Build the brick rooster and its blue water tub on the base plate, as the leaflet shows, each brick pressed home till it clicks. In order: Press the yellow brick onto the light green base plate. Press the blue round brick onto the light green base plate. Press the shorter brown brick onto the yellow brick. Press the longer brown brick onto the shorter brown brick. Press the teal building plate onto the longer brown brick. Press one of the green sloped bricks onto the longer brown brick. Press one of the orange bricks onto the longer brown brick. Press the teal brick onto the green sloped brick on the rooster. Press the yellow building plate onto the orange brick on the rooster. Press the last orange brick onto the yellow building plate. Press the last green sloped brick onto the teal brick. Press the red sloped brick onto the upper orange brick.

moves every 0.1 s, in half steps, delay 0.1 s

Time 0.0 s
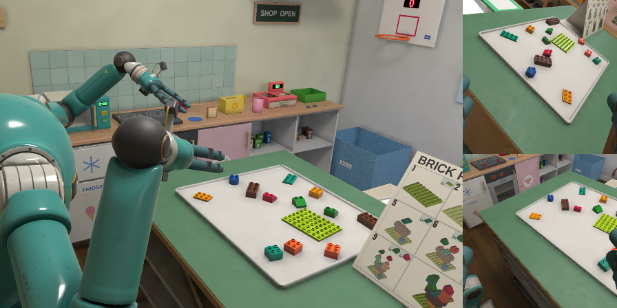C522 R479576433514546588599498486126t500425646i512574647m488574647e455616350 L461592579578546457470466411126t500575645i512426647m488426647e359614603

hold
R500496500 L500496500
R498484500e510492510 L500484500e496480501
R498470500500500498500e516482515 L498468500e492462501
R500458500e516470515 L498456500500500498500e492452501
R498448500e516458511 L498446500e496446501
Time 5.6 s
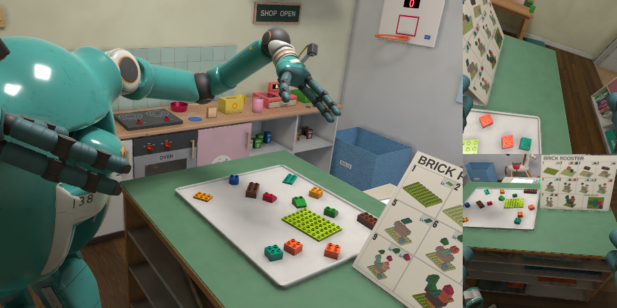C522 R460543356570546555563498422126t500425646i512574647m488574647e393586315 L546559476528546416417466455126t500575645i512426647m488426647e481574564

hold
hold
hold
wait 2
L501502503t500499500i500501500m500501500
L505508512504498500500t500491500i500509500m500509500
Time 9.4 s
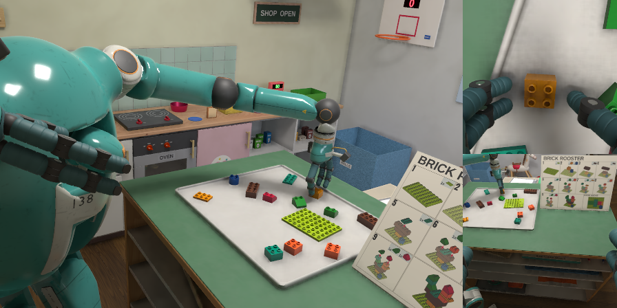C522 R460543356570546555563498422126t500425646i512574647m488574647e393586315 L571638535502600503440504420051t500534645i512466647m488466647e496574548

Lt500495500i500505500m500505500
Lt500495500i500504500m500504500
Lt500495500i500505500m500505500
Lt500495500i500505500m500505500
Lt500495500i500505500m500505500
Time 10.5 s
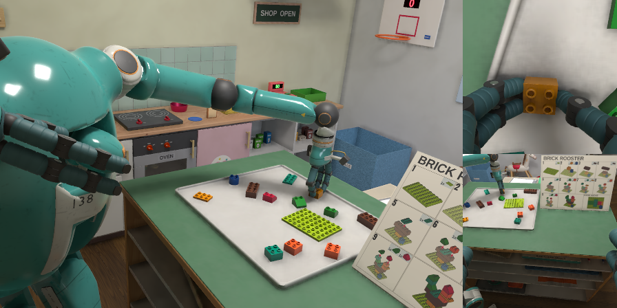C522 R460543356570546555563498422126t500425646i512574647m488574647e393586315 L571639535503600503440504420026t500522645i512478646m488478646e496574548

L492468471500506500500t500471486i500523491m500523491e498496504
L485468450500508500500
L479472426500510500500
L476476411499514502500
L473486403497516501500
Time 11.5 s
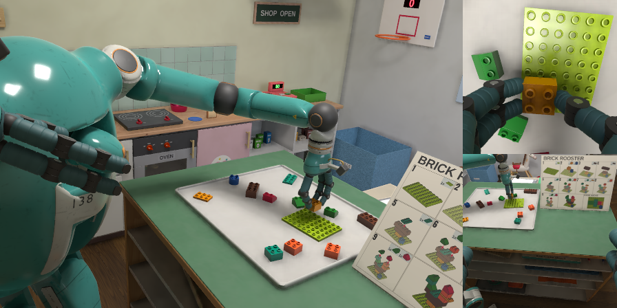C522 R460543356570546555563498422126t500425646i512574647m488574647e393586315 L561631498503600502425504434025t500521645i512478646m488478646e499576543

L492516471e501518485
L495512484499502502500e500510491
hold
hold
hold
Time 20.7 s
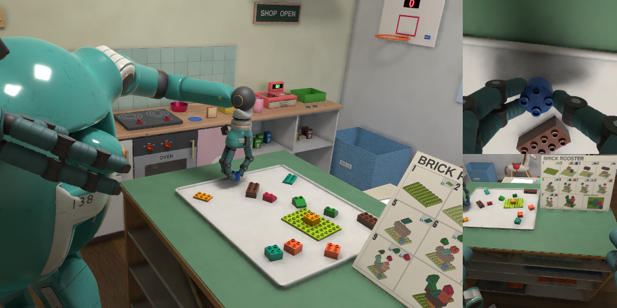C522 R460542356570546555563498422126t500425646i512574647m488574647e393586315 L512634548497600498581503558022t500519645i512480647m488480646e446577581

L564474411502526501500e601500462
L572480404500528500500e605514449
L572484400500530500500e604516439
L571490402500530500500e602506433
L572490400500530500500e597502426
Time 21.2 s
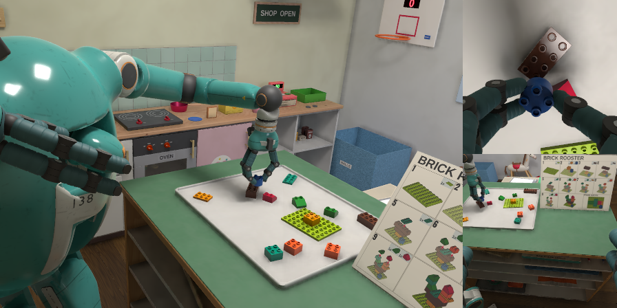C522 R460543356570546555563498422126t500425646i512574647m488574647e393586315 L528628525496600500593504537022t500519645i512480647m488480646e471577570

L572498400500530500500e590500421
L572500400499530497500e581506413
L571504402499530497500
L569506401501530498500
L564510411501526498500
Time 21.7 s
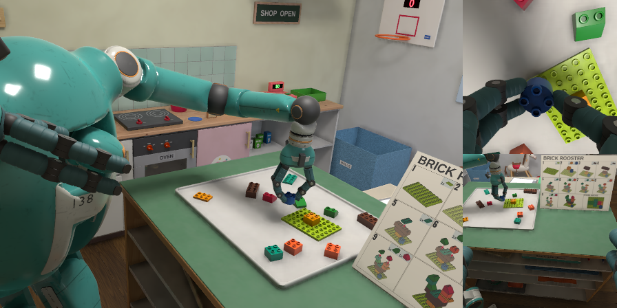C522 R460542356570546555563498422126t500425646i512574647m488574647e393586315 L548627498496600501599504509022t500519645i512480647m488480646e495579547

L556512423499524497500
L540524444499518497500
L526532464501510498500
L515530481500506500500
L507520490
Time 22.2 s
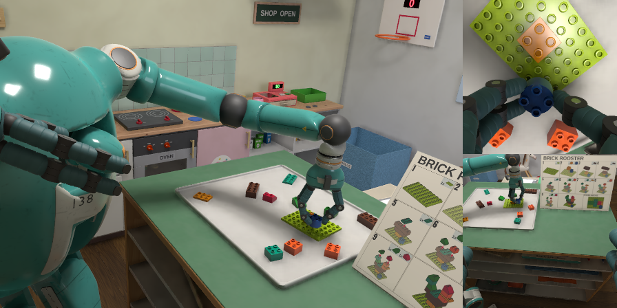C522 R460543356570546555563498422126t500425646i512574647m488574647e393586315 L560633480496600503599504491022t500519645i512480647m488480646e505580526

L501512498
hold
hold
hold
L504502502497500501500
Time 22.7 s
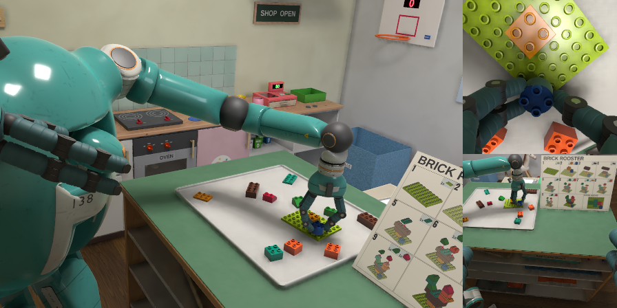C522 R460543356570546555563498422126t500425646i512574647m488574647e393586315 L561636479497600503599504489022t500519645i512480647m488480646e506581524

L505506503495502504500
L505506503
hold
L500502500
L500504500
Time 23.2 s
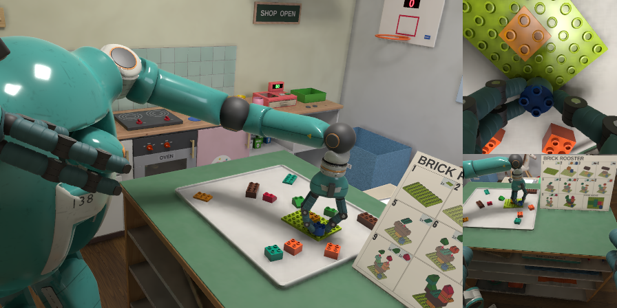C522 R460543356570546555563498422126t500425646i512574647m488574647e393586315 L562637479495600501599505488022t500519645i512480647m488480646e506581524

L500506500
L500508500
L497512501
L497516501
hold
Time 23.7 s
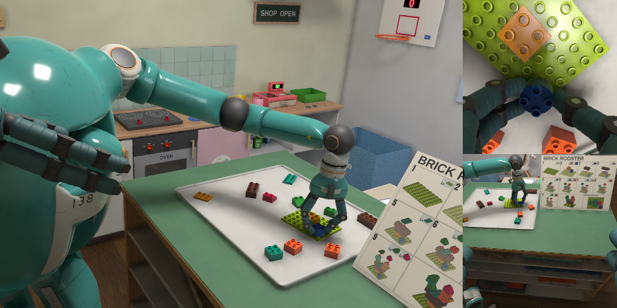C522 R460542356570546555563498422126t500425646i512574647m488574647e393586315 L562638479495600501599505488021t500519645i512480646m488480646e506581524

hold
hold
hold
L499510502499500502500
L498512504
L496514503500500500500
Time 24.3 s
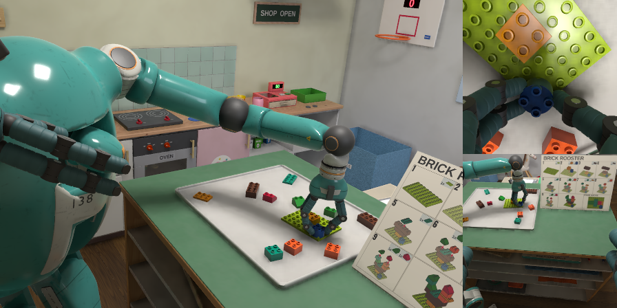C522 R460543356570546555563498422126t500425646i512574647m488574647e393586315 L562638479495600500599505488021t500518645i512480646m488480646e506581524

L496518503501500498500
L496518503499498502500
L498518504495498506500
L498514504497500505500
L497508501502500501500
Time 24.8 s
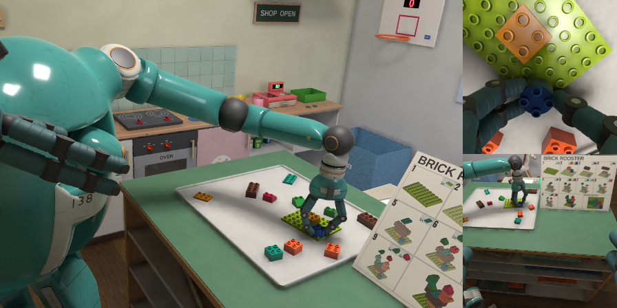C522 R460543355570546555563498422126t500425646i512574647m488574647e392586315 L562639479494600498599506489021t500518645i512480646m488480646e505582524

L497504501
L499502502503500499500
L499502502t500473487i500523490m500523490
hold
hold
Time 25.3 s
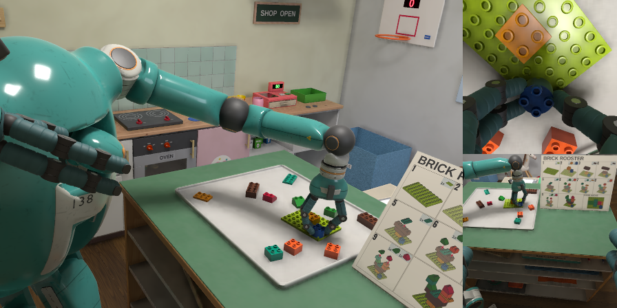C522 R460543356570546555563498422126t500425646i512574647m488574647e393586315 L562638479494600499599506488021t500519645i512480646m488480646e505581524

L499500502t500485495i500512496m500512496
Lt500499500i500500501m500500501
L500498500t500501500i500499500m500499500
L500496500t500502500i500498500m500498500
L500486500t500503499i500497499m500497499
L497470501t500508499i500492499m500492499
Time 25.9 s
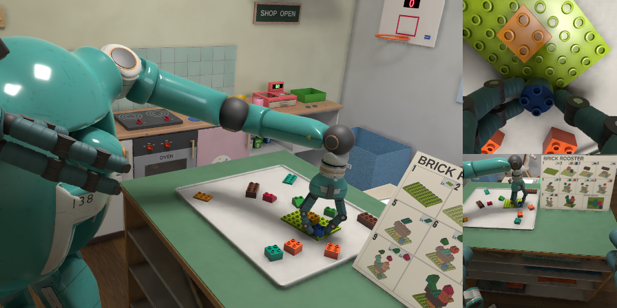C522 R460542356570546555563498422126t500425646i512574647m488574647e393586315 L562638480494600500599506489026t500521646i512478647m488478647e505581524

L489458512503502499500t500517500i500484500m500484500
L477454531504502500500t500516500
L459460558509502500500
L444468579514504498500t500505500e472472585
L436480589514506498500e463468593
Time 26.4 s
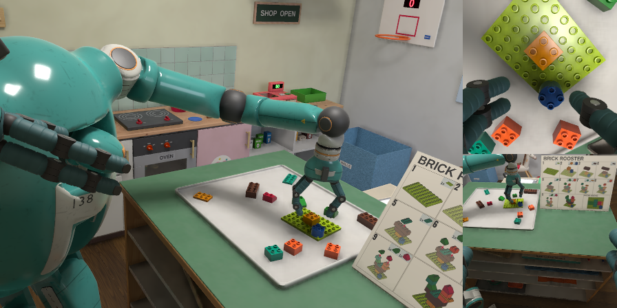C522 R460543356570546555563498422126t500425646i512574647m488574647e393586315 L557627486495600503599505487058t500538645i512463647m488463647e504577533

L434488590514506498500
L434496590516506499500
L435502590516506499500
L434512588516506499500
L435518586514506498500
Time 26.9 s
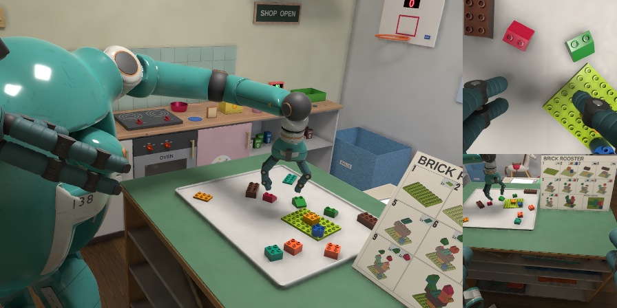C522 R460542356570546555563498422126t500425646i512574647m488574647e393586315 L540624511499598518598505483061t500540645i512461647m488461647e491569557

L444522579514506498500
L452524567512504499500
L463526551509504500500
L472526537505502498500
L483524525503500499500
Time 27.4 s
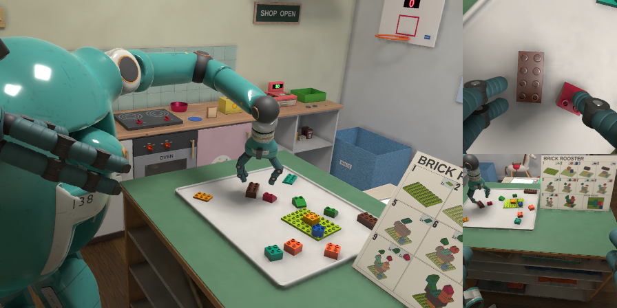C522 R460542356570546555563498422126t500425646i512574647m488574647e393586315 L525630531502596529597505478061t500540645i512461647m488461647e478559570

L491516513
L497508505
hold
hold
hold
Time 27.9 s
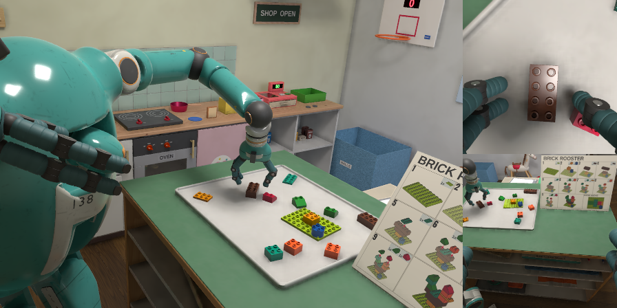C522 R460543356570546555563498422126t500425646i512574647m488574647e393586315 L523634534502595531597505478061t500540645i512461647m488461647e476558572

L503512499502502501500t500495500i500505500m500505500
L504522500
L503526499t500495500i500505500m500505500
L503522499t500495500i500505500m500505500
L500516500t500495500i500505500m500505500
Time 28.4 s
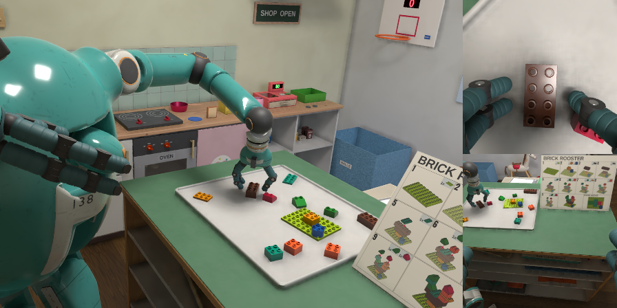C522 R460543356570546555563498422126t500425646i512574647m488574647e393586315 L523638534502595531597506477052t500535645i512466647m488466647e476561571

L500510500t500495500i500505500m500505500
Lt500495500i500505500m500505500
L500502500t500495500i500505500m500505500
L500500500500502500500t500495500i500505500m500505500
Lt500495500i500505500m500505500
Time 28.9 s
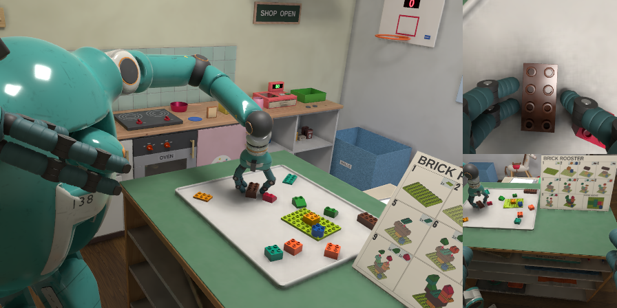C522 R460543356570546555563498422126t500425646i512574647m488574647e393586315 L524640534502595531597505477037t500528645i512473647m488473647e476562571

Lt500495500i500505500m500505500
Lt500495500i500505500m500505500
Lt500500501i500506500m500505500
Lt500495498i500505498m500504498
L500498500t500483493i500512495m500512495
L501486498t500472487i500519492m500519492
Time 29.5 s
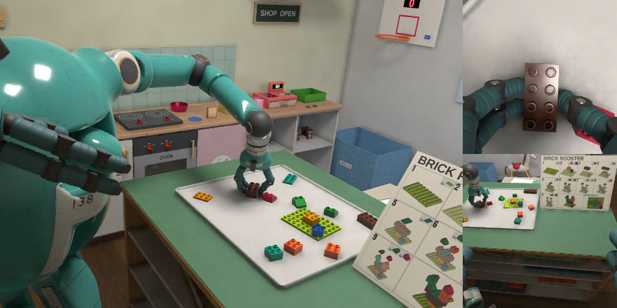C522 R460543356570546555563498422126t500425646i512574647m488574647e393586315 L524640534502595531597505477028t500524646i512479647m488479647e476562571

L505470496500504500500t500470486i500521492m500521492
L510464489500518500500i500522492
L514464482500532500500t500472487m500522492
L521470477500546500500
L526478471500554500500
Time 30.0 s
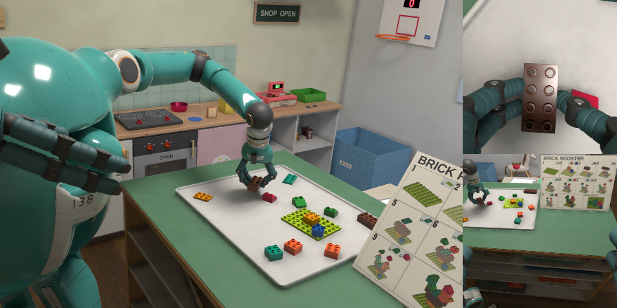C522 R460543356570546555563498422126t500425646i512574647m488574647e393586315 L525633532506595531593505464025t500521645i512479646m488479646e477559571

L529486465498558499500
L532488465498560499500
L531490466498558499500
L531490466499558497500
L531490466501558498500
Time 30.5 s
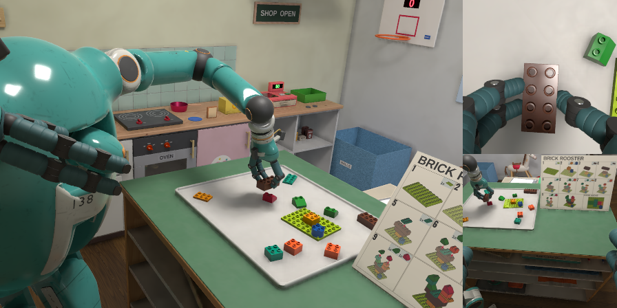C522 R460543356570546555563498422126t500425646i512574647m488574647e393586315 L534628523521595522562505422025t500522645i512479646m488479646e479558570

L531492466500560500500
L531492466498560499500
L531494466498558499500
L532496465500558500500
L534498466500560500500
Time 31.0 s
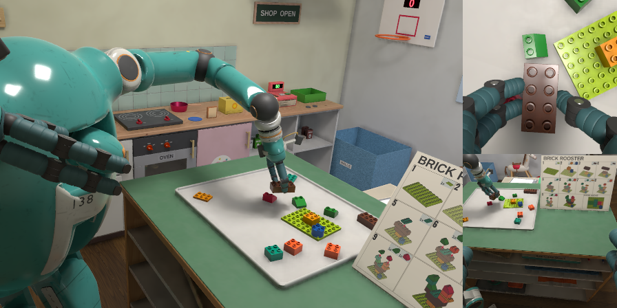C522 R460543356570546555563498422126t500425646i512574647m488574647e393586315 L542626513530595507512504401025t500522645i512479646m488479646e481558568

L534500466497560501500
L535502466498560499500
L534504466500560500500
L533504467500558500500
L529506470500552500500
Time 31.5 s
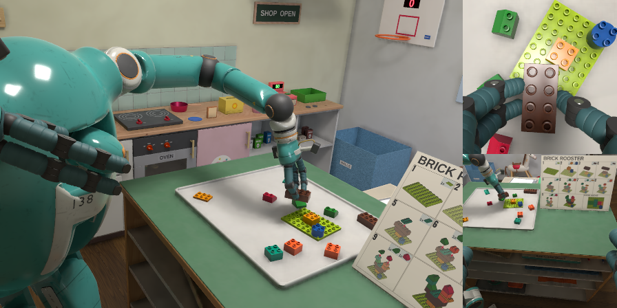C522 R460543356570546555563498422126t500425646i512574647m488574647e393586315 L552626504529595490457503410025t500522645i512479646m488479646e485562564

L527508474500548500500
L524512474500538500500
L521516477500528500500
L515516483500518500500
L509514491501508498500
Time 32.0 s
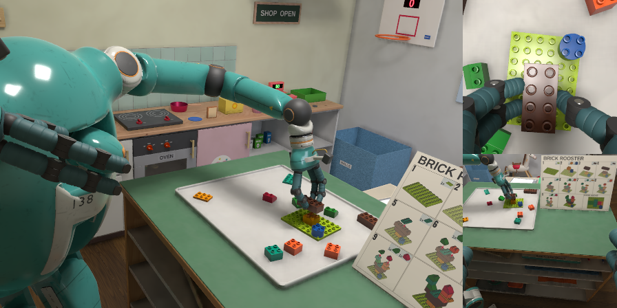C522 R460543356570546555563498422126t500425646i512574647m488574647e393586315 L559629496522595479426503433025t500521645i512479646m488479646e490567558

hold
L501502498
L500500500500500500500
hold
hold
L501504498
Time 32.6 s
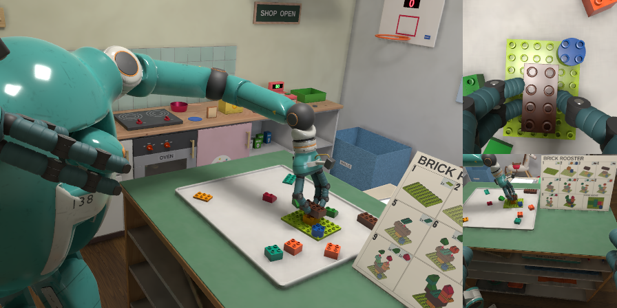C522 R460543356570546555563498422126t500425646i512574647m488574647e393586315 L560631495522595479423503436025t500521645i512479646m488479646e491569557

L499508497501502498500
L497506496
L498504499501500498500
hold
L500504500
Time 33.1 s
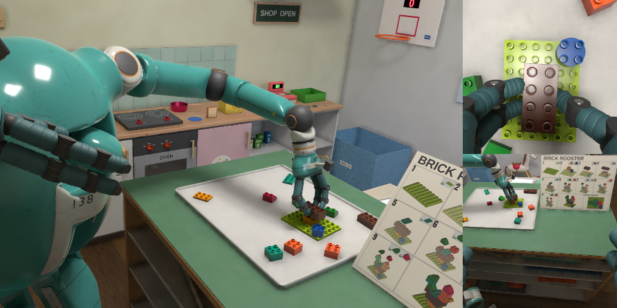C522 R460543356570546555563498422126t500425646i512574647m488574647e393586315 L560632494523595479423504437025t500521645i512479646m488479646e491569556

L500504500
L500506500
L500508500
L498510499
hold
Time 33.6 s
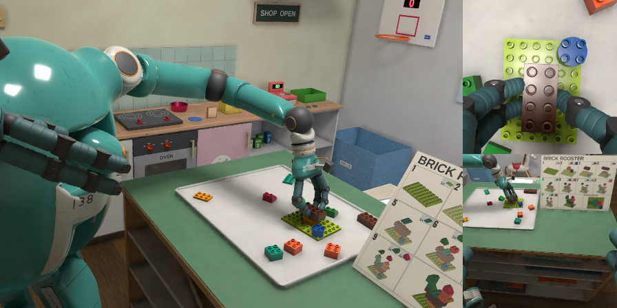C522 R460542356570546555563498422126t500425646i512574647m488574647e393586315 L560633494523595479423505436025t500521645i512479646m488479646e491570556

hold
L497514501
L496518503
L496522503499500502500
L496524503
L495520502503500499500
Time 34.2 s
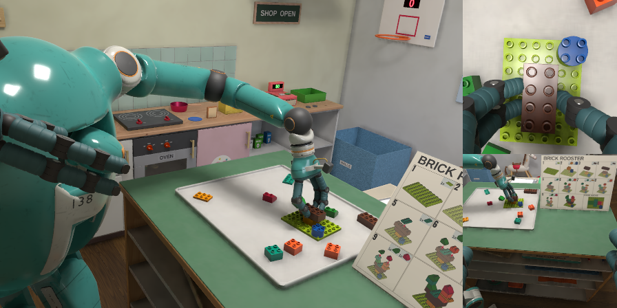C522 R460543355570546555563498422126t500425646i512574647m488574647e393586315 L560634494524595479423505436025t500521644i512479646m488479646e491570557

L495520502506500497500
L496516503
L496510503500500504500
L499506502
L499502502499500506500
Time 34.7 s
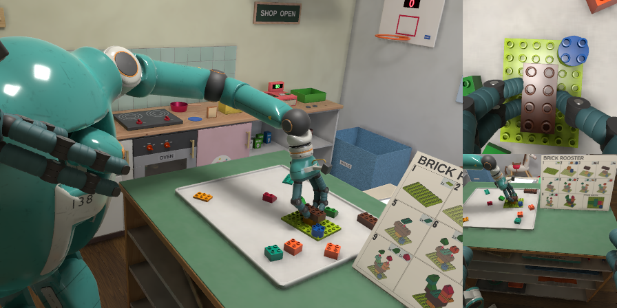C522 R460543355570546555563498422126t500425646i512574647m488574647e393586315 L560634494525595480423507436025t500521644i512478646m488479646e491570557

hold
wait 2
L499502502t500479492i500518494m500517494
Lt500493498i500506499m500506499
L499500502t500501500i500499500m500499500
L500498500t500502500i500498500m500498500
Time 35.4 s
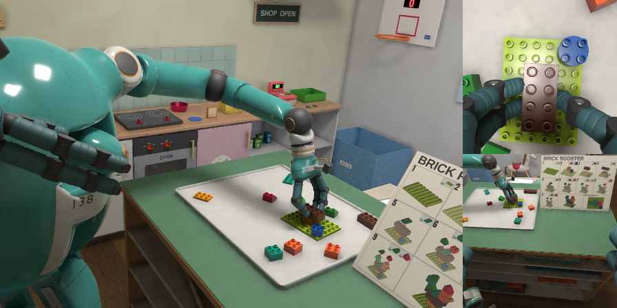C522 R460542356570546555563498422126t500425646i512574647m488574647e393586315 L559634494523595480423505436027t500522645i512478647m488478646e491570557

L500484500t500502500i500497500m500497500
L505468498498502499500t500503500i500496500m500496500
L522454496496504495500t500513500i500488500m500488500
L543454491491506491500t500515500i500486500m500486500
L578472484484512483500
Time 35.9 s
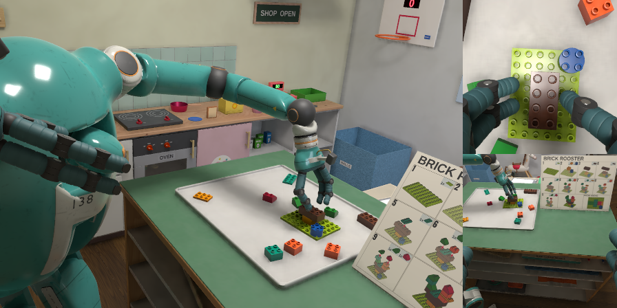C522 R460542356570546555563498422126t500425646i512574647m488574647e393586315 L563626494525594477422505438044t500531645i512470647m488470647e492567557

L603498479476518476500
L605516480475520474500m500497500
L591524484477518475500
L572528487481514481500
L555528490485508485500
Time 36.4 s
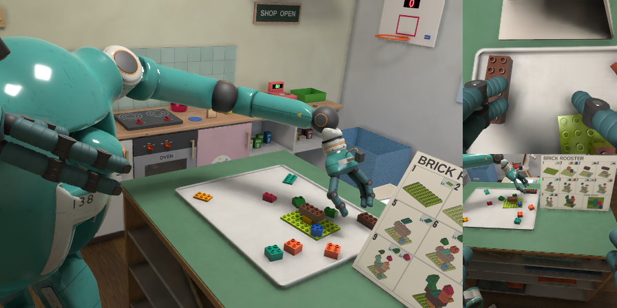C522 R460543356570546555563498422126t500425646i512574647m488574647e393586315 L587628489536581454414510449061t500540645i512462647m488461647e497575547

L535522493491504491500
L520518497496502495500
hold
hold
L500500500
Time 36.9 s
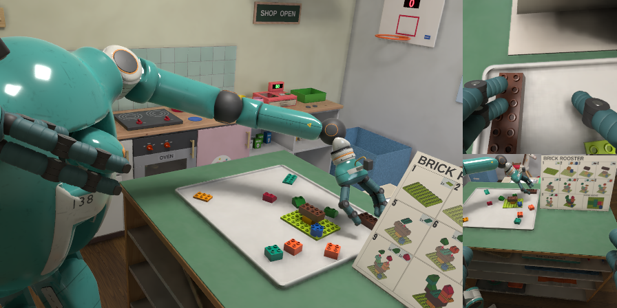C522 R460542356570546555563498422126t500425646i512574647m488574647e393586315 L594632487539576448413511452061t500540645i512462647m488461647e500580539

hold
L500502500
L500510500
L501518503501498498500
L501518503
L499516502
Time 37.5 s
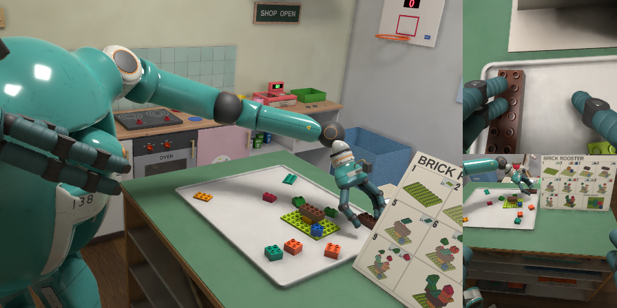C522 R460543356570546555563498422126t500425646i512574647m488574647e393586315 L594634487540576449414512451061t500540645i512462647m488461647e500581539

L499512502
L498508499
L493504496
L487504495
L483504494
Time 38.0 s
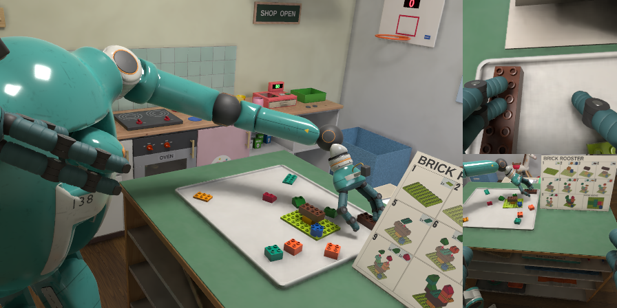C522 R460543356570546555563498422126t500425646i512574647m488574647e393586315 L593636487540576449414513451062t500540645i512462647m488460647e499582539

L481504493
L483504494m500502500
L488502496
L496494498m500503500
L501486503
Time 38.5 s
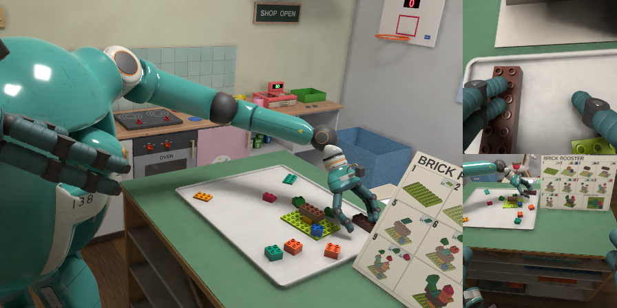C522 R460543356570546555563498422126t500425646i512574647m488574647e393586315 L590636486540576449414513451062t500540645i512462647m488459647e497583542

L515484515
L527488525m500501500
L531496527m500499500
L527498525
L519500516
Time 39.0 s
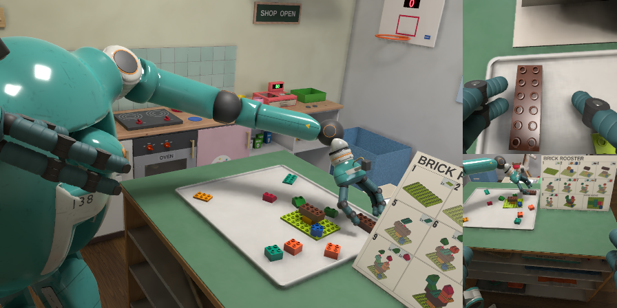C522 R460543356570546555563498422126t500425646i512574647m488574647e393586315 L595633491540576449414512451061t500540645i512462647m488462647e499581540

L511500510
L506500505
hold
hold
hold
L499512502t500495501i500505500m500505500
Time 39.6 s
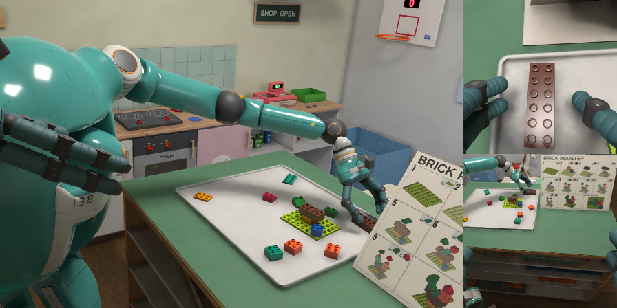C522 R460543356570546555563498422126t500425646i512574647m488574647e393586315 L597633493540576449414512451061t500540645i512462647m488461647e501580537

L500524504502502501500
L500528504i500505500m500505500
L500524500t500495500i500505500m500505500
L500518500t500495500i500505500m500505500
L500512500t500495500i500505500m500505500
